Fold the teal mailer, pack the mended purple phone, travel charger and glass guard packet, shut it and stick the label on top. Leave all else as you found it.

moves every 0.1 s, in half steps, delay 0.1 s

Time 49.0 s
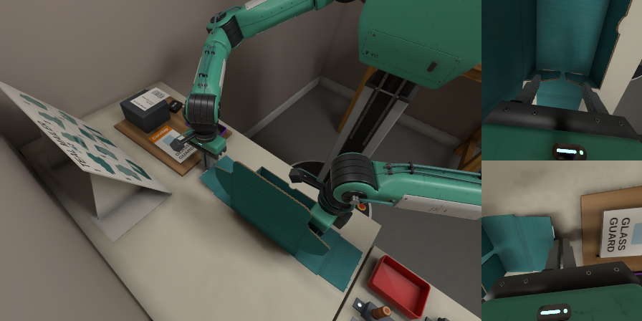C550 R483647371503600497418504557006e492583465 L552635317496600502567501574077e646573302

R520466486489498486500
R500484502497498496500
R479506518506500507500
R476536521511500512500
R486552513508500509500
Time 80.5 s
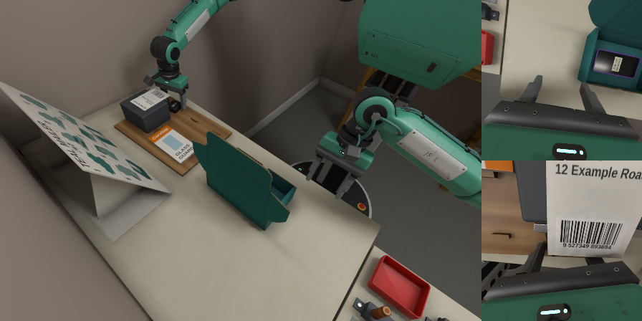C550 R445648443500600501408500540065e496561515 L558619336480595476422500563070e650596313

hold
hold
R502496500500500500492
hold
R502498500498500500492
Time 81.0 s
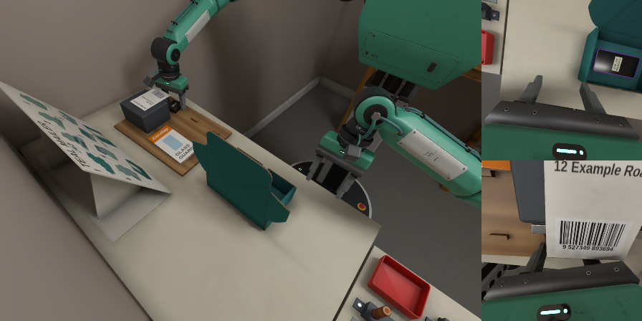C550 R445648444500600501408500540057e496562515 L558619336480595476422500563070e650596313

hold
R502496502500500500492
hold
R502496500500500500492
hold
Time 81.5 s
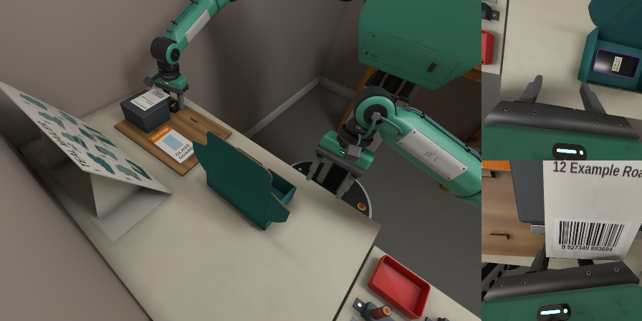C550 R445649444500600500408500540043e496562515 L558619336480595476422500563070e650596313

hold
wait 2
R512456518
R519414533
R522378520500502502500
R528372486500504500500
